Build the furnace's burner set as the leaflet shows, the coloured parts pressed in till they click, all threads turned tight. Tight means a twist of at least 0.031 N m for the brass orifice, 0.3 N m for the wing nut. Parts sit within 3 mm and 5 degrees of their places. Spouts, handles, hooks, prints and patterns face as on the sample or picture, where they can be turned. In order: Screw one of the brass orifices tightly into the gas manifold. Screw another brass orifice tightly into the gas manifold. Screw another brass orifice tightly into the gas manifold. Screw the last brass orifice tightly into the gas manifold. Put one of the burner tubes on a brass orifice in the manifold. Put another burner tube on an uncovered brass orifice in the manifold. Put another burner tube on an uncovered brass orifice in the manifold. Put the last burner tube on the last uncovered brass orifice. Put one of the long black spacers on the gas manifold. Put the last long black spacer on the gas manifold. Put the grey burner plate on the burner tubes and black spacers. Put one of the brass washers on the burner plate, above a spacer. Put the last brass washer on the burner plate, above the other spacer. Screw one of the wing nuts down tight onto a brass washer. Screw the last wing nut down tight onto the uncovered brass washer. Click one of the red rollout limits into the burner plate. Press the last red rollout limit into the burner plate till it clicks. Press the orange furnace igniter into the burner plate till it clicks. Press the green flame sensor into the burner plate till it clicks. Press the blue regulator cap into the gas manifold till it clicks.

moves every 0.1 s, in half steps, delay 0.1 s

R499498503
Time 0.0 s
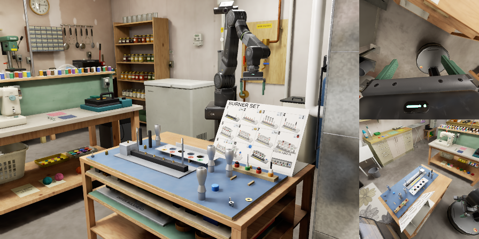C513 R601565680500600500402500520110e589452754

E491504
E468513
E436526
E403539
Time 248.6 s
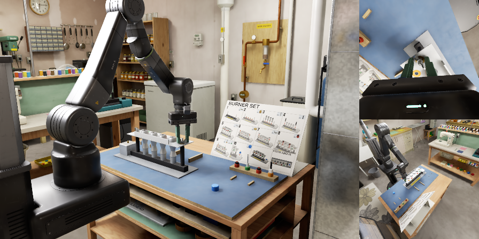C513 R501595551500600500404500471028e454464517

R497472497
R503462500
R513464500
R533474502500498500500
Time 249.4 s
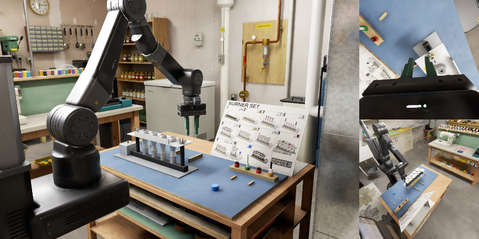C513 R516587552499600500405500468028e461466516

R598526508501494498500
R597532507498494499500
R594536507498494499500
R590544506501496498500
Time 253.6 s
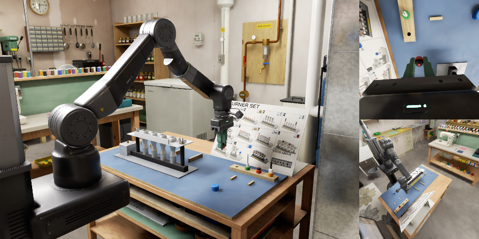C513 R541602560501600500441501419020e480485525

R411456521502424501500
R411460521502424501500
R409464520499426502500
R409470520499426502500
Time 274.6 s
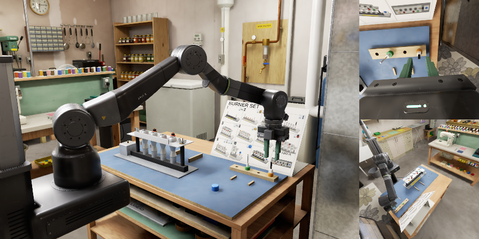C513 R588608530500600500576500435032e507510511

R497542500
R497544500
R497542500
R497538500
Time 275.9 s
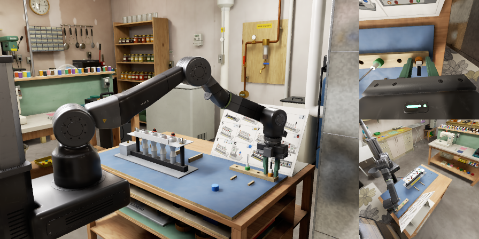C513 R589624530500600500577500436020e510518512

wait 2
R497496500500500500494
R497486500
R496472502
R482464506
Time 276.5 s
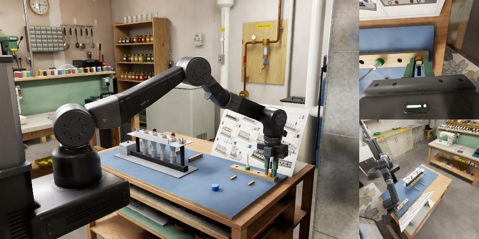C513 R588623530500600500577500436020e510517512

R464462511
R442456521
R424452527
R414450532500502500500
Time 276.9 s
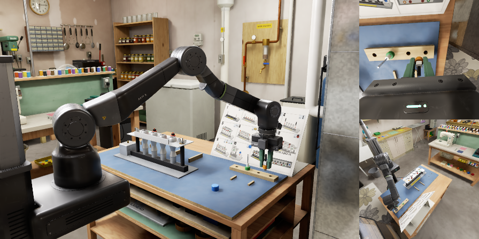C513 R579614533500600500577500436020e502502514

R412452532
R409454532
R409456532
R409458532500502500500
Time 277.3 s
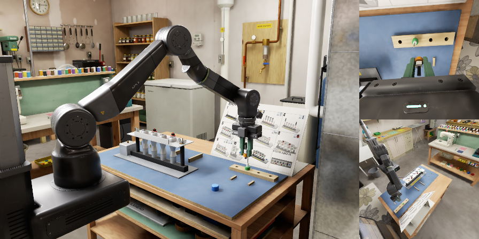C513 R560604540500600500576500436020e489487516

R408460534
R408462534
R408462534
R408464534
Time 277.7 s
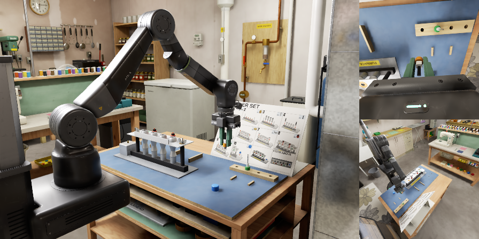C513 R543596547501600500576500435020e478477517

R406466533499502502500
R406470533
R405472534
R406478533502500501500
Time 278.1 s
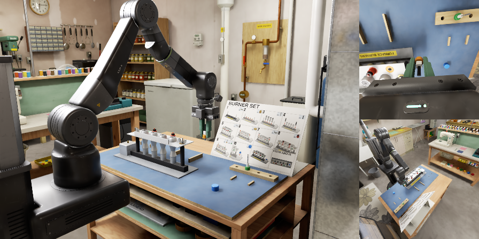C513 R520588555500600499575499434020e460467518

R412484532502502501500
R428498525
R447510518
R471520509
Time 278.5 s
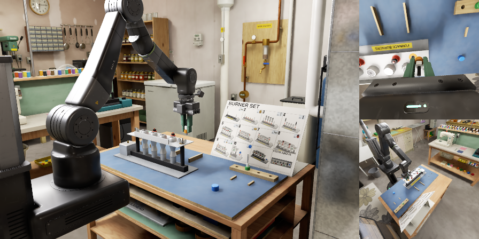C513 R503587562500600500575500434020e452464519

R490524502
R498516499
hold
hold
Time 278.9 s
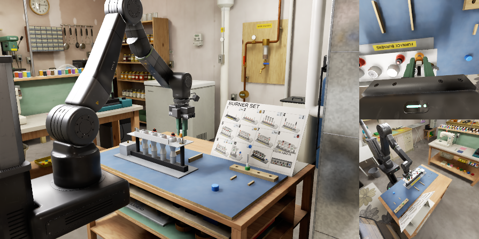C513 R500591563499600500575500434020e452465521

hold
hold
R500500497
R501500496
hold
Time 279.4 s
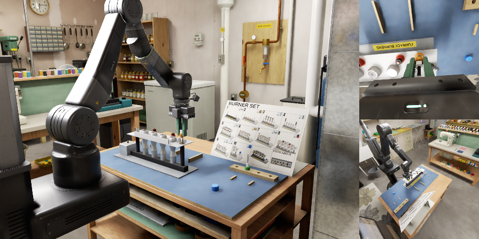C513 R500591563500600500575500434020e452465521

hold
hold
R498504499
R500510500
R500514500
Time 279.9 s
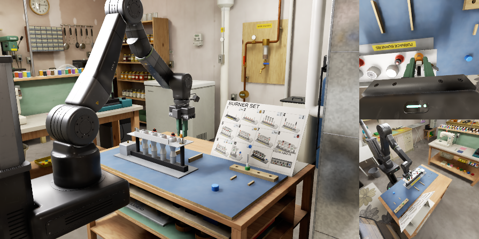C513 R500592562500600500575500434020e453465521

R498512499
hold
hold
hold
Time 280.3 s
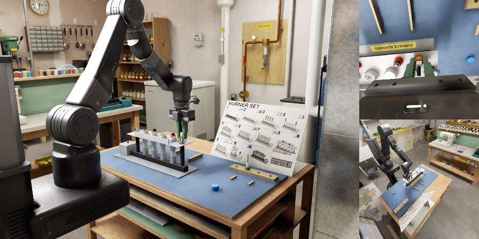C513 R500594563500600500575500434020e453466522

R498506499500498500490
R498512499
R498516499
R498520499
R498526499
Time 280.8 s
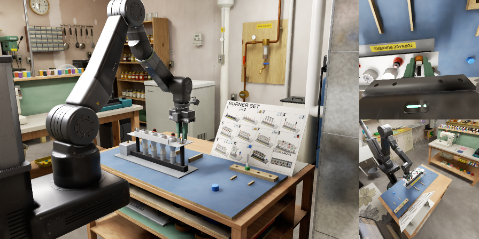C513 R501595563500600500575500434019e454467523

R498530499500502500500
hold
hold
R500524497
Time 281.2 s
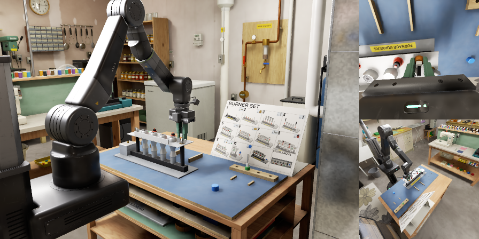C513 R501595563500600500575500434019e454467523

R500516497
R498510499
R498506499
hold
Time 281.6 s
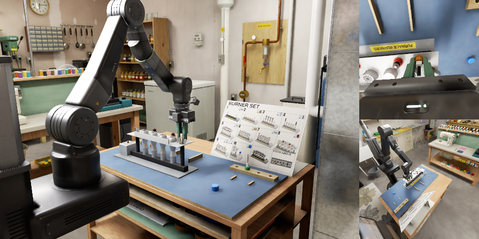C513 R501595563500600500575500434019e454467523

hold
R498506499500500500513
hold
hold
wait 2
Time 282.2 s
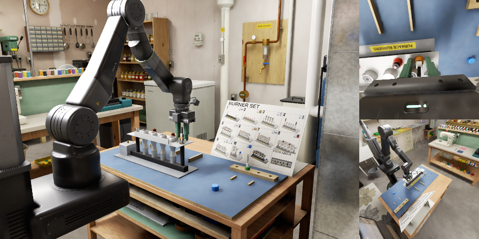C513 R500596563500600500575500434032e454467523

hold
R500488497
R500468497
R501444498
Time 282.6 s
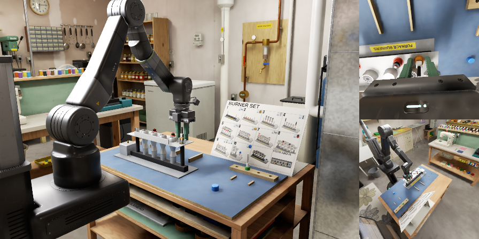C513 R501593563500600500575500434032e453466522

R505424497
R521422494
R540438490
R564462484
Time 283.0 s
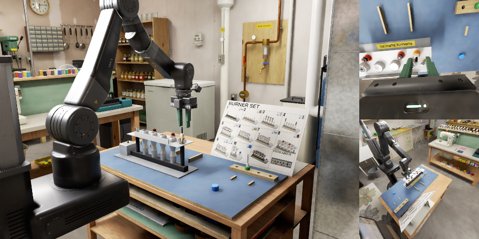C513 R505578562500600500575500434032e451461515

R586480479
R600500475
R603516472
R602528474
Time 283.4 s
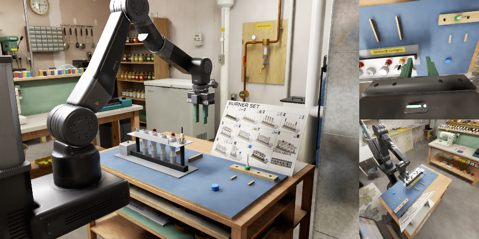C513 R526577557499600500575501434032e462466515

R599534477
R596540477
R595544476
R593550477
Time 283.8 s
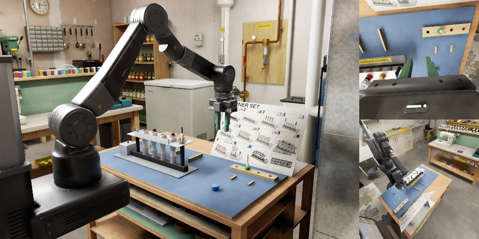C513 R548586552499600500575501434032e478477517

R591554478
R581554480
R568552482
R546546489
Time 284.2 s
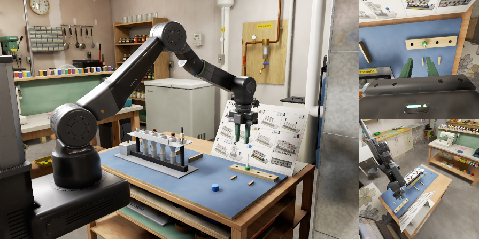C513 R566598547499600500575501434032e492492518

R521536494
R504522498
hold
hold
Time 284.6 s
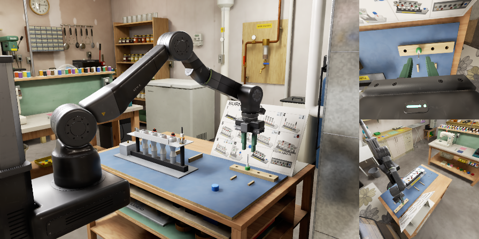C513 R569604547500600500575500434032e495496519

hold
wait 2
R496498502
hold
hold
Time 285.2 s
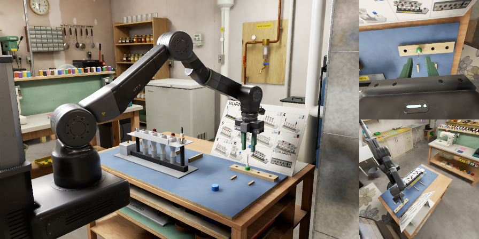C513 R569603547500600500575500434032e495496519

hold
R497512500
R497526500
R498536499500502500500
R498538499
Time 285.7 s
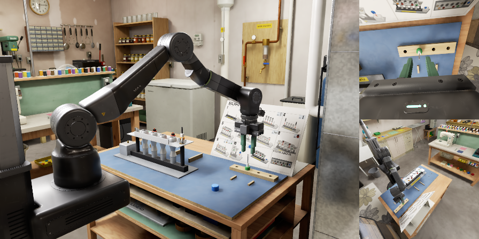C513 R569606547500600500575500434032e496498520

R498540499
R499538502
R497540500
R497538500
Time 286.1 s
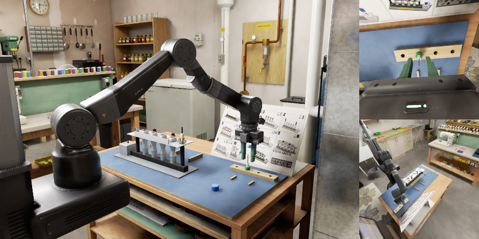C513 R569615547499600500574500433032e498503521

R498534499
R498526499
R498514499
R497504500
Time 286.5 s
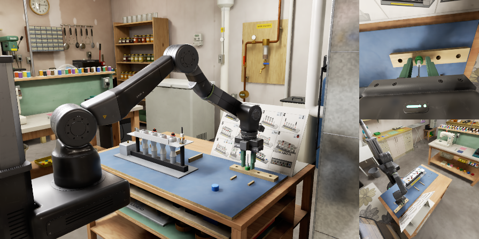C513 R569623547500600500574500433032e500507522

hold
hold
R498498499500500500483
hold
hold
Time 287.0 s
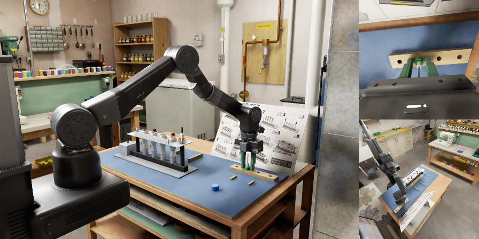C513 R569624547500600500574500433031e500508522

R497498500
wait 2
R497496500500500500494
R497484500
R494472500
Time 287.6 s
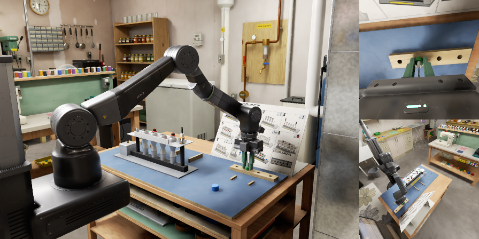C513 R569623547499600500574501433020e500507522

R479464509
R460462519
R438456529
R421452537
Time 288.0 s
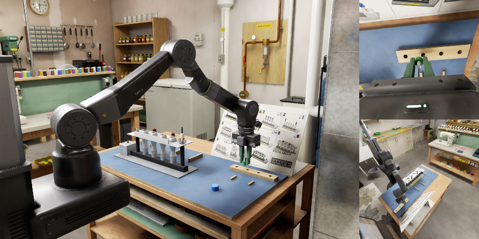C513 R563616550500600500574500433020e494498523

R411450542
R408452542500498500500
R408456542
R408458542500500500500
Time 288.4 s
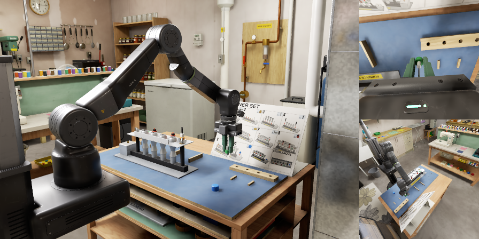C513 R547607558500600500575500434020e483488525

R408458542
R405458543
R405460543
R407462544
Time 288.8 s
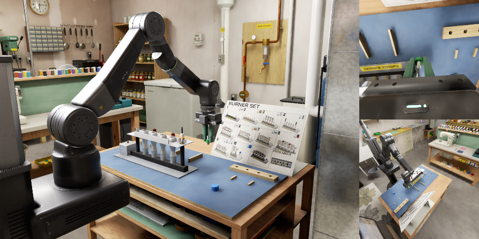C513 R527598567500600500575500433020e469478527

R407464544
R405466543
R405468543
R406470545
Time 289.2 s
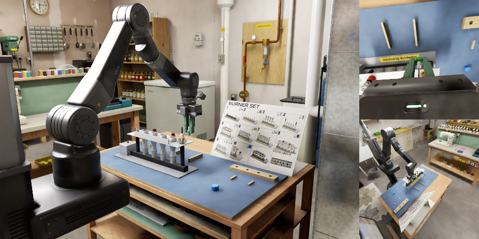C513 R506590577500600500575500433020e455471528

R404472544
R404472544
R404478544
R404482544
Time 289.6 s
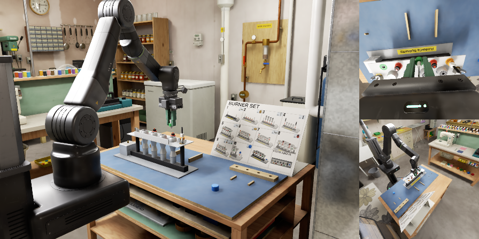C513 R483584589500600500575500433020e440466530

R404492544
R408502542
R426518534
R448530524502498501500
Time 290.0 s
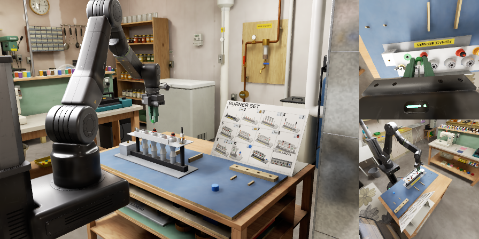C513 R462583598500600500575500434020e431467533

R472534511
R492532501
R500520497
R500506497500500500500
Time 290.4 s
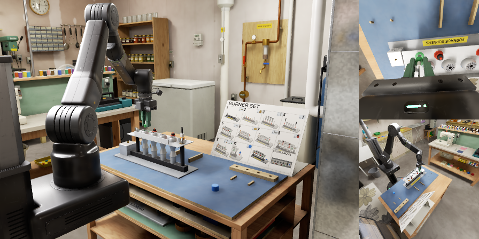C513 R457590601500600500575500434020e429470537

hold
hold
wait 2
R503498497
R504498495
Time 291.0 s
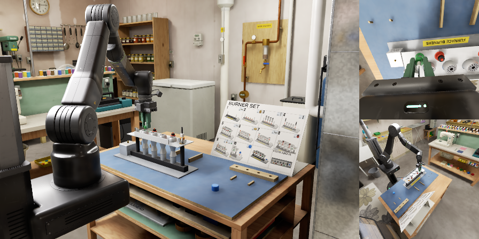C513 R457591601500600500575500434020e429470537

hold
hold
hold
R500504497
R500510497
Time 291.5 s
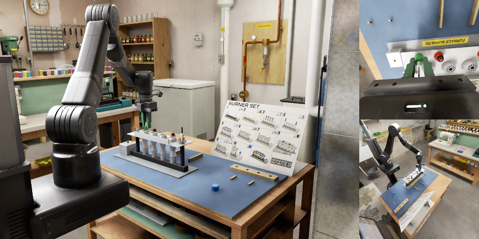C513 R457591601500600500575500434020e430470538

R500512497
R500510497
hold
R500500497
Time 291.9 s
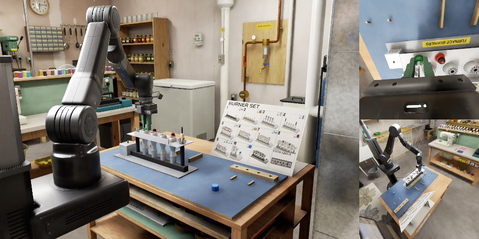C513 R457594601500600500575500434020e430471539

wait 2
R500504497500500500490
R500512497
R500516497
R500520497
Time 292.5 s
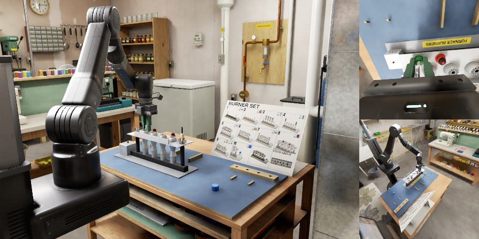C513 R457595601500600500575500434020e430472540

R500524497
R500528497
R500530497
R500528497
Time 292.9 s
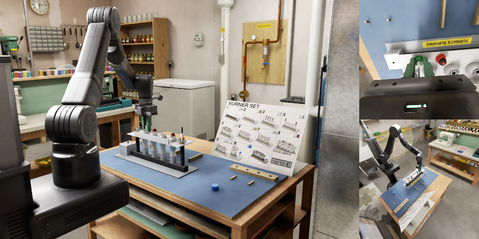C513 R457595601500600500575501434019e430472540

R500522497
R500514497
R500510497
R500506497
R500504497
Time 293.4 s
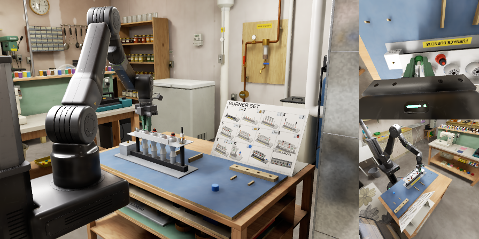C513 R457595601500600500575501434019e430472540

hold
hold
R500504497500500500521
hold
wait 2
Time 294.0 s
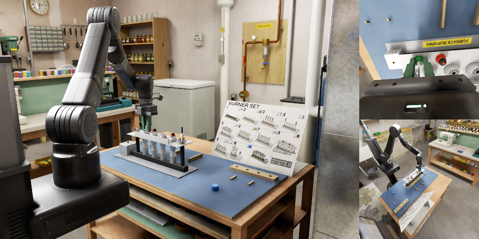C513 R457596601499600500575501434039e430472540

hold
hold
R500488497
R500468497
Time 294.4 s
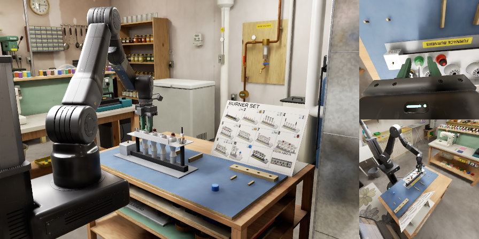C513 R457596601500600500575500434040e430472540

R500444497
R501426496
R506424490
R514434481
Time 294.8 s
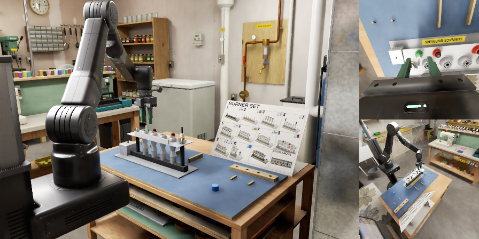C513 R457583600500600500575500434040e429468534

R530450462
R548462438498498499500
R561474420
R566488414500498500500
